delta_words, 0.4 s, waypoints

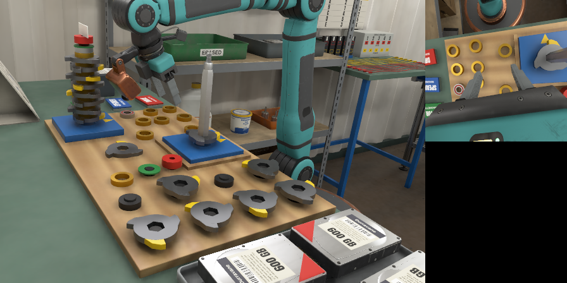R -92 280 979, 33 90 29, 62 2 -78, 63. Camera 1255, 3 38 93, 100 -8 0

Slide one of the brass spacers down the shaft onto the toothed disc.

R left 44 down 27 away 100 ccw 41 tipright 2 close 6
